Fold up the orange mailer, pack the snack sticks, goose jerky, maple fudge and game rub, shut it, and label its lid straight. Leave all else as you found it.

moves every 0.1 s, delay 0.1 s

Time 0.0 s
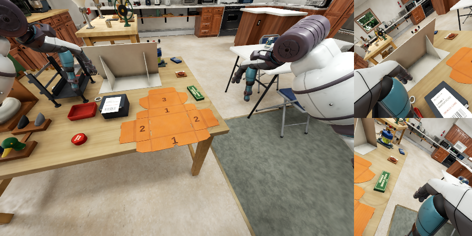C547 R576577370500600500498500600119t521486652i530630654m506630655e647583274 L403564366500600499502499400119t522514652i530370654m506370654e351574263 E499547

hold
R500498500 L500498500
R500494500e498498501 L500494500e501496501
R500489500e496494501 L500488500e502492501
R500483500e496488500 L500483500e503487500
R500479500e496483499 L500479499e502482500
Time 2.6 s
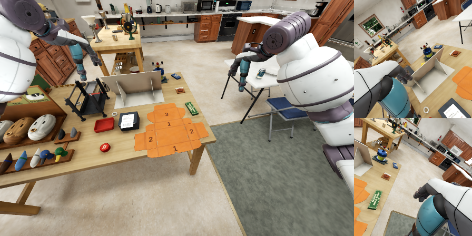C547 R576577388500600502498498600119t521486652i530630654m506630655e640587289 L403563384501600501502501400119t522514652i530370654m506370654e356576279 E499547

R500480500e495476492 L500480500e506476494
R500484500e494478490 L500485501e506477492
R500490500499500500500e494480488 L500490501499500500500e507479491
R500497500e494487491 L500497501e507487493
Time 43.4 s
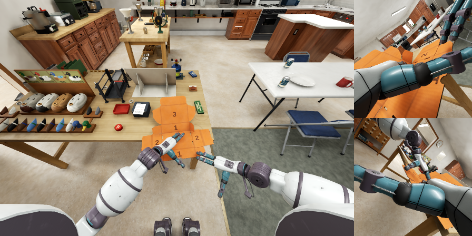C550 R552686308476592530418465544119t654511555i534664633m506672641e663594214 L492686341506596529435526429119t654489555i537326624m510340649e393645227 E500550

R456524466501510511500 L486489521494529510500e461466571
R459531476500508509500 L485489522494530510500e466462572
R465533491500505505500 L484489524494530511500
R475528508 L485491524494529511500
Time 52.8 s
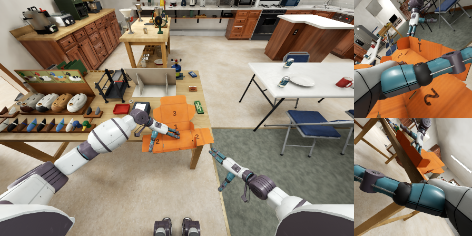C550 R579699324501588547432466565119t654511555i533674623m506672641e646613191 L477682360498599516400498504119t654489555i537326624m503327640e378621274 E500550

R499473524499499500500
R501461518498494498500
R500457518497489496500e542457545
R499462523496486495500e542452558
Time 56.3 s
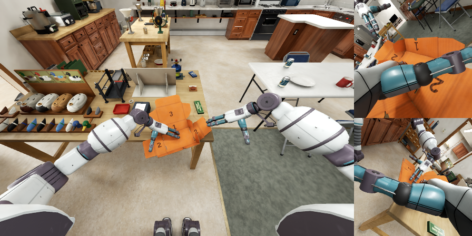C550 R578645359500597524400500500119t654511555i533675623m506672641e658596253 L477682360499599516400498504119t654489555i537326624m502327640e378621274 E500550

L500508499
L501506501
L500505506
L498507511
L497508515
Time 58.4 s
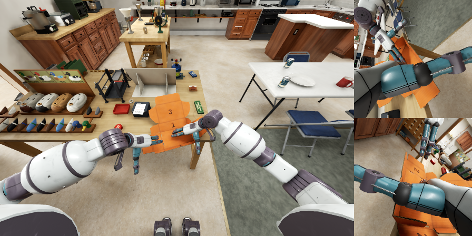C550 R524677358507598520400505506119t654511555i533675623m506672641e626627269 L448655328461583541410477462119t654489555i537326624m511342649e350603243 E500550

R504513499 L474525448
R504510499 L481538460
R503512499m501497503 L488547475
R503510500m503494506 L495549489
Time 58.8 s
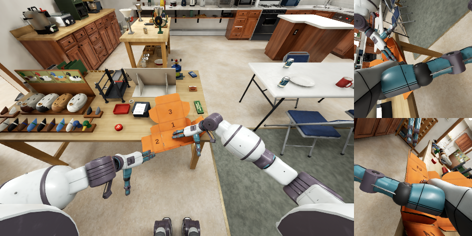C550 R525682359504598521400503506119t654511555i533675623m504676637e626628267 L439668309458580542412476459119t654489555i537326624m511342649e342591225 E500550

Rm505489509 L499544498
R501507500m506485511 L501533503
Rm506481512 L501524503
L500513502
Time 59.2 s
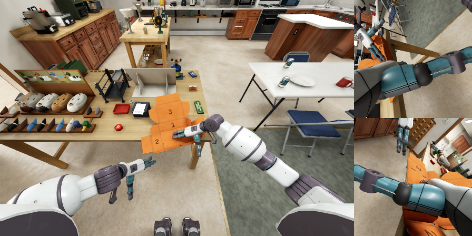C550 R525682359502598522400500507119t654511555i533675623m506675639e626628266 L439682309458580542412476459119t654489555i537326624m511342649e345598222 E500550

Rm505482511
Rm504482511
hold
Rm503482511
hold
Rm502482510
L501499501
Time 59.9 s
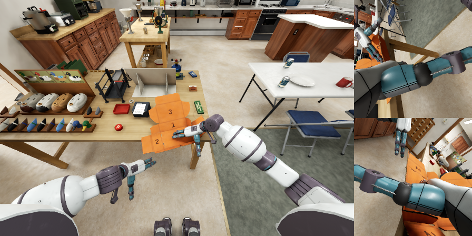C550 R524682359501598522400500507119t654511555i533675623m506673640e627628266 L439684309458581542412476459119t654489555i537326624m511342649e346598221 E500550

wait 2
Rm503485510
Rm503486510
Rm503487510
Rm504486510 L499500504
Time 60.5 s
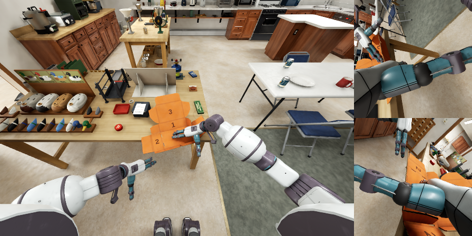C550 R525682358501598522400500506119t654511555i533675623m506673640e627628266 L439683309458581542412476459119t654489555i537326624m511342649e346598222 E500550

Rm504485510 L498500510
R503507500 L495500516500502500500
R504507501m504486509 L492500519500504500500
R505508502m504487508 L489500520500506500500
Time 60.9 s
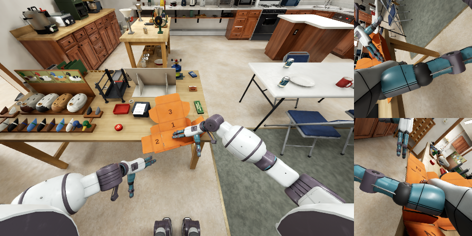C550 R525682359501598522400500506119t654511555i533675623m506674640e627628266 L438683313459580543412476460119t654489555i537326624m511342649e345597224 E500550

R505508502m503488507 L488500521500507500500
R506507502m502488507 L488500522500508500500
R506507502m500486509 L488500523500509500500
R506507502m499483511 L489500524500509500500
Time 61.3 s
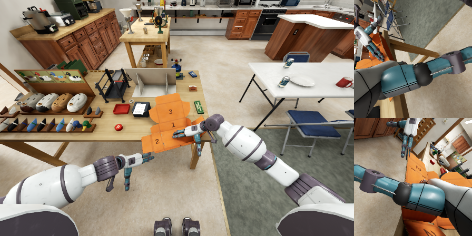C550 R526682359502598522400500506119t654511555i533675623m507675638e627628267 L433683321463580547408475470119t654489555i537326624m512341649e342592229 E500550

R505507502m499482512 L490500523500508500500
R505506502 L491500523500508499500
R506507502m503482511 L492500522500507499500
R506507502m506482511 L493500520500506500500
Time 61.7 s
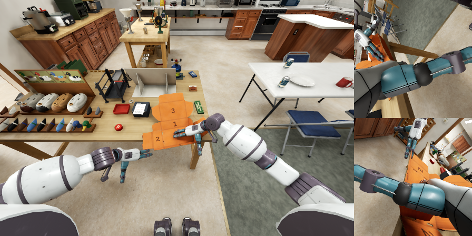C550 R526682360502598522400500506119t654511555i533675623m503673640e627627267 L430683330470580551405476481119t654489555i537326624m512341649e341587235 E500550

R506507502m509482511 L495500514500504500500
R505507501m511482511 L497500502500502500500
Rm512483510 L498499485
R503508499m511483510 L502492472499501500500
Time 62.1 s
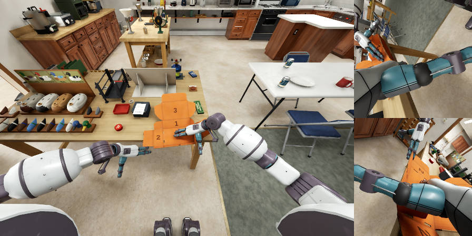C550 R527682361501598522400500507119t654511555i533675623m507672640e627627267 L428683333472580553404475487119t654489555i537326624m511341649e340585235 E500550

Rm509483510 L506480467500503500500
Rm506484510 L512473473500503500500
Rm504485510 L519476484500503500500
Rm501485510 L523484495
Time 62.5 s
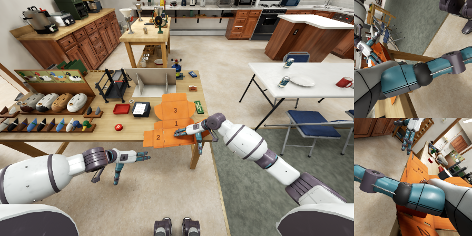C550 R528682362501598522400500508119t654511555i533675623m509673640e627627267 L431675322474580554404476490119t654489555i537326624m511342649e337578233 E500550

Rm500485510 L522492501
Rm499484510 L516497502
Rm499483510 L507499502
Rm500483511
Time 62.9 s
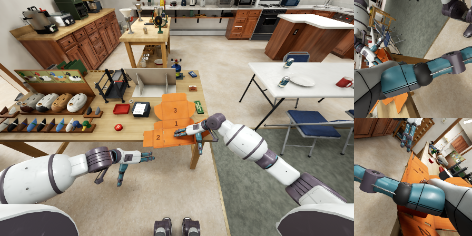C550 R527682361501598522400500507119t654511555i533675623m505673640e627627267 L438672321474580554404475491119t654489555i537326624m511342649e339582234 E500550

Rm501482511
Rm503483510
Rm505483510
Rm507483510
Rm508483510 L501501501
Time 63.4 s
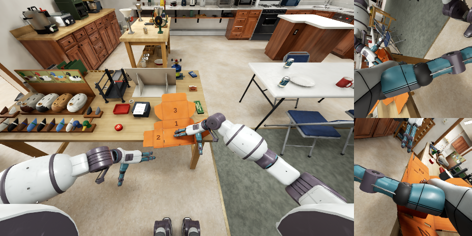C550 R527682362501598522400500506119t654511555i533675623m505672641e627627267 L439672322475580554403475491119t654489555i537326624m511342649e339582234 E500550

Rm508484510
hold
L500501500
hold
Rm504484510
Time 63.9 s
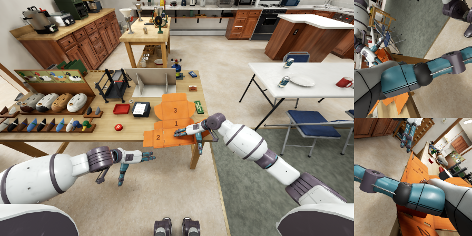C550 R527682362501598522400499507119t654511555i533675623m507672641e627627267 L439672321475580554403475491119t654489555i537326624m511342649e339583234 E500550

Rm503484510 L500500501t500498500m497497498
Rm502483510 Lt500500499i498509508m496490494
Rm502484510 Li498510510m496488493
Rm501484510 Lt500501500i498508508m498491494
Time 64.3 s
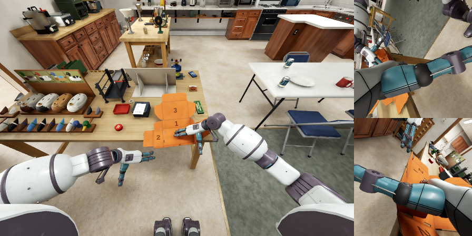C550 R527682362501598522400499507119t654511555i533675623m506672641e627627267 L439672322475580554403475491119t654489555i536333630m507333644e339583234 E500550

Lm499495497
hold
Rm503484509
hold
Rm504484509
Rm505485510
Rm506485510
Rm506487509
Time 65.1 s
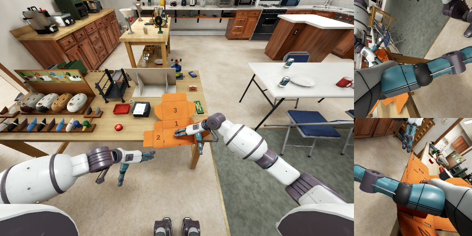C550 R528682362501598522400500507119t654511555i533675623m506673640e627627267 L439672322475580554403475491119t654489555i535336634m506328641e339583234 E500550

Rm506486510
hold
R502509499m505485510 L504504499496498495500
R501513499m504484509 L511511497490494487500
R501514499m503486509 L516516499486491482500
Rm502486508 L516518506486490481500
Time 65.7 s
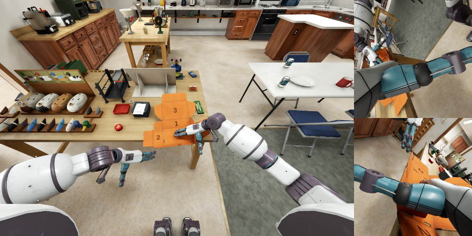C550 R527682362501597522400499507119t654511555i533675623m507673641e627627267 L441674321479585549402482489119t654489555i535336634m506328641e339583235 E500550

R502513499m502485509 L512513520489492485500
L505507535
Rm503484510 L501501545498499497500
L500500548m498501500
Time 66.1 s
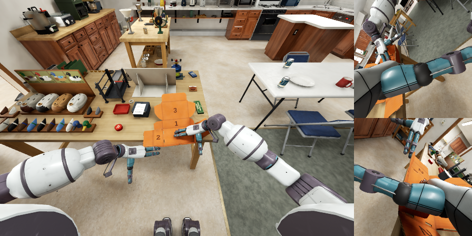C550 R527683362499597523400498507119t654511555i533675623m505673640e627627266 L446680329492594534402499480119t654489555i535336634m507328641e343590242 E500550

Rm504485510 L505500544m495501500
Rm505486510 L514500536m493500499
Rm505487509 L523500523m494497498
Rm505488509 L529500512m498496497
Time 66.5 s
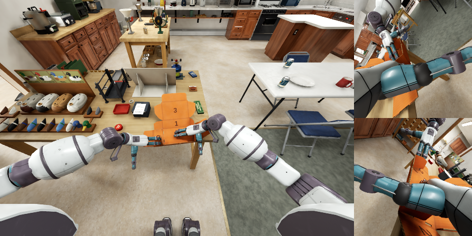C550 R527683362499597523400497506119t654511555i533675623m506673640e627627266 L449680344493594533402500480119t654489555i535336634m503330641e349598251 E500550

Rm505487510 L528501503i500499499m502496498
L524500497i500494494m504500500
Rm505485510 L516500496m504502502
R500511499m504484510 L508501497i501493494
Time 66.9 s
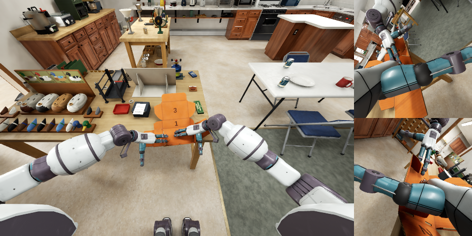C550 R527683362499597523400497507119t654511555i533675623m506674640e627627266 L459679345493594533402500479119t654489555i534336634m504326639e354604254 E500550

Rm504485509 Li502493494
Li502493494
Li503494494
Rm503485509 L500500501i502498498
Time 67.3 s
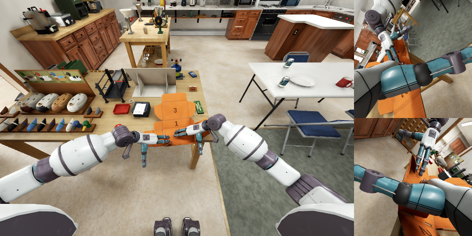C550 R527683362499597523400497507119t654511555i533675623m506673640e627627266 L461680345493594533402500479119t654489555i535329627m506328641e354605254 E500550

Rm503484510 L497500503i502499499
Rm503483510 L487501510
Rm503483511 L473501518i501499499
Rm503484510 L458500522
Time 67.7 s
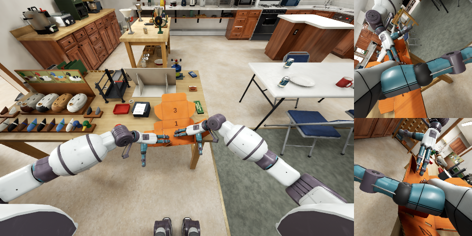C550 R527683362499597523400497507119t654511555i533675623m506673640e627627266 L458679347493594533402500479119t654489555i537328626m506328641e352602254 E500550

Rm504485510 L447498522500498500500i501499499
Rm504486510 L440500522500490500500
Rm504487509 L442501526500482500500
L456503539500480500500
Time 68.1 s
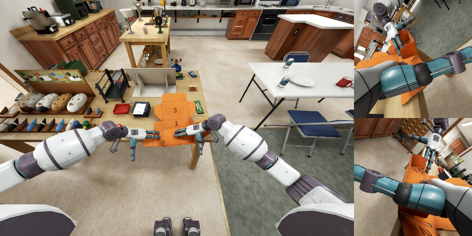C550 R527683362499597523400497506119t654511555i533675623m506673640e627627266 L436679355490594533404500471119t654489555i538327625m506328641e346593251 E500550

Rm504487510 L475503553500484500500
Rm504486510 L498503561500495501500
Rm505486510 L515502558500506501500
Rm505485510 L529501543501518501500
